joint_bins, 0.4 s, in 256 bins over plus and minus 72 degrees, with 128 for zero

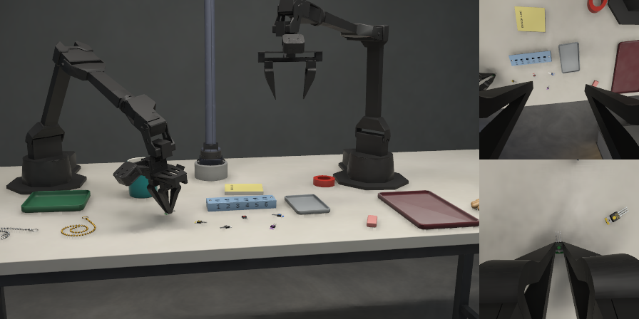R joints 46 31 84 9 65 91, 369 -104 805, -10 10 -99, 75 66 -1, 9. L joints 50 3 75 -2 102 47, 297 191 1066, 2 2 -100, 5 100 2, 66. Camera 1613 4 1227, -97 5 -24, 5 100 0

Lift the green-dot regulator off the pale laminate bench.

132 128 127 124 134 75 17 128 128 128 128 128 128 255
